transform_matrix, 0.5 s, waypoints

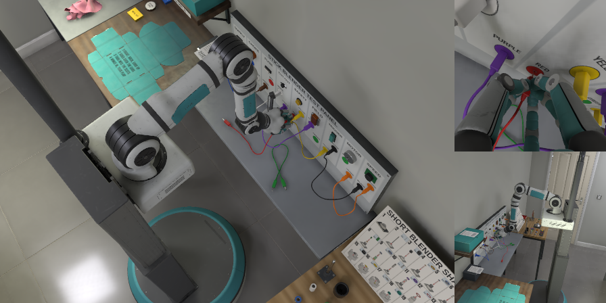R 637 -45 146, 74 -11 -67, -34 -91 -23, 4, tips 0 -8 144, 9 -2 144, 5 7 144, -4 13 146, -11 -9 146. Base. Camera -69 -649 1692, 25 38 -89, 75 -66 -7
matrix: 0.581 -0.340 0.739 0.637 -0.397 -0.912 -0.107 -0.045 0.710 -0.231 -0.665 0.146; gripper: 0.004; thumb: 0.000 -0.008 0.144; index: 0.009 -0.002 0.144; middle: 0.005 0.007 0.144; ring: -0.004 0.013 0.146; little: -0.011 -0.009 0.146
base: 0.000 0.000 0.000

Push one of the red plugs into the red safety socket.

matrix: 0.579 -0.348 0.738 0.653 -0.402 -0.909 -0.114 -0.047 0.710 -0.230 -0.666 0.146; gripper: 0.013; thumb: 0.000 -0.014 0.147; index: 0.013 -0.005 0.147; middle: 0.009 0.012 0.147; ring: -0.009 0.011 0.147; little: -0.013 -0.004 0.146
